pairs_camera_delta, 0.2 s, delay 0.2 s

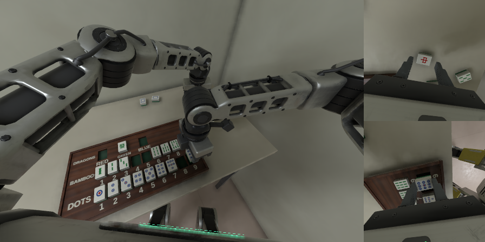R 34 106 401, 0 65 76, 38 71 -60, 39. L 61 -93 585, -1 57 82, 99 -9 8, 56. Base. Head 5 50. Camera 441, 0 -64 -77

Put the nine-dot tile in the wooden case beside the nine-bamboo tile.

R: position x=-1 y=+12 z=+15 grip=-9 | L: position x=+0 y=+12 z=+14 rotation rx=+0.0 ry=+0.3 rz=+0.4 | base forward=+0 left=+0 turn_left=+0.0 | head pan=+0.0 tilt=-0.1
